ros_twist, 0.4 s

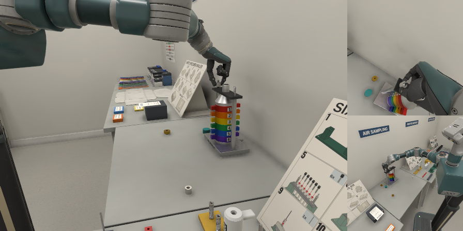R 643 -242 230, 0 0 -100, 90 -44 0, 5, tips 15 32 124, 16 61 125, 7 44 67, -10 41 59, -22 41 54. Base. Camera -11 -833 388, 56 77 -31, 80 -60 -5

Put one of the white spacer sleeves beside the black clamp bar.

twist: {linear: {x: 0.000, y: 0.000, z: -0.021}, angular: {x: 0.00, y: 0.00, z: 0.00}}
gripper: {position: 0.000}
thumb: {thumb_x: 0.000, thumb_y: 0.000, thumb_z: 0.000}
index: {index_x: 0.000, index_y: 0.000, index_z: 0.000}
middle: {middle_x: 0.000, middle_y: 0.000, middle_z: 0.000}
ring: {ring_x: 0.000, ring_y: 0.000, ring_z: 0.000}
little: {little_x: 0.000, little_y: 0.000, little_z: 0.000}
cmd_vel: {linear: {x: 0.000, y: 0.000}, angular: {z: 0.000}}
